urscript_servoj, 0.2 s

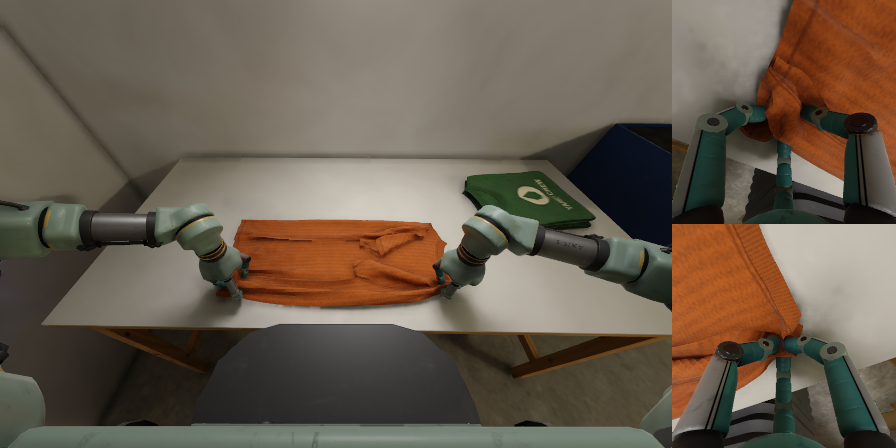R joints 67 61 -85 123 -139 100 1, 385 -293 822, 0 0 -100, -86 -50 0, 5, tips 0 -12 144, 8 3 142, -10 5 143. L joints 90 55 -116 120 -127 79 16, 399 275 815, 0 0 -100, 87 -49 0, 43, tips 0 30 145, 25 -15 144, -25 -14 145. Torso joints 356. Base. Head 0 48. Camera 103 -1 1389, 67 0 -74, 0 -100 0
servoj([1.1631, 1.0664, -1.4824, 2.1391, -2.4235, 1.7424, 0.0195]) # right
rq_move(246) # right
set_thumb([0.000, -0.012, 0.144]) # right
set_index([0.008, 0.003, 0.142]) # right
set_middle([-0.010, 0.005, 0.143]) # right
servoj([1.5702, 0.9540, -2.0321, 2.0903, -2.2123, 1.3863, 0.2774]) # left
rq_move(177) # left
set_thumb([0.000, 0.030, 0.145]) # left
set_index([0.025, -0.015, 0.144]) # left
set_middle([-0.025, -0.014, 0.145]) # left
set_torso([0.356])
set_base([0.000, 0.000, 0.0000])
set_head([0.0008, 0.8365])

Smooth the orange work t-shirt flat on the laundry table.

servoj([1.1637, 1.0660, -1.4828, 2.1397, -2.4243, 1.7434, 0.0202]) # right
rq_move(241) # right
set_thumb([0.000, 0.006, 0.133]) # right
set_index([-0.013, -0.008, 0.127]) # right
set_middle([0.013, -0.007, 0.127]) # right
servoj([1.5598, 0.9509, -2.0334, 2.0845, -2.2135, 1.3790, 0.2804]) # left
rq_move(189) # left
set_thumb([0.000, 0.027, 0.145]) # left
set_index([0.023, -0.014, 0.145]) # left
set_middle([-0.023, -0.013, 0.145]) # left
set_base([0.000, 0.000, 0.0002])
set_head([-0.0008, 0.8359])
